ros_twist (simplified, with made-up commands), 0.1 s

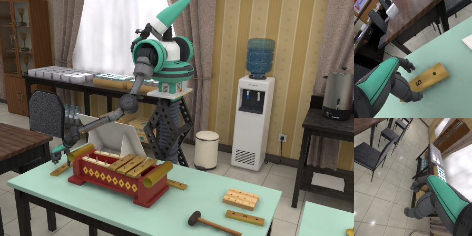R 449 -346 566, 1 1 -100, 98 -19 1, 54, tips 15 12 125, 24 81 125, 7 81 126, -10 40 66, -21 39 59. L 347 583 39, 0 0 -100, -99 -16 0, 65, tips 15 -7 124, 24 -87 126, 6 -87 125, -10 -40 66, -21 -39 60. Base. Camera -951 1819 867, 41 -86 -30, -90 -44 4

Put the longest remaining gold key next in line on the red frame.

right_twist: {linear: {x: 0.000, y: 0.000, z: 0.000}, angular: {x: 0.00, y: 0.00, z: 0.00}}
right_gripper: {position: 0.053}
right_thumb: {thumb_x: 0.000, thumb_y: 0.000, thumb_z: 0.000}
right_index: {index_x: 0.000, index_y: 0.000, index_z: 0.000}
right_middle: {middle_x: 0.000, middle_y: 0.000, middle_z: 0.000}
right_ring: {ring_x: 0.000, ring_y: 0.000, ring_z: 0.000}
right_little: {little_x: 0.000, little_y: 0.000, little_z: 0.000}
left_twist: {linear: {x: 0.004, y: -0.001, z: -0.025}, angular: {x: 0.00, y: 0.00, z: 0.00}}
left_gripper: {position: 0.066}
left_thumb: {thumb_x: 0.000, thumb_y: 0.000, thumb_z: 0.000}
left_index: {index_x: 0.000, index_y: 0.000, index_z: 0.000}
left_middle: {middle_x: 0.000, middle_y: 0.000, middle_z: 0.000}
left_ring: {ring_x: 0.000, ring_y: 0.000, ring_z: 0.000}
left_little: {little_x: 0.000, little_y: 0.000, little_z: 0.000}
cmd_vel: {linear: {x: 0.000, y: 0.000}, angular: {z: 0.00}}
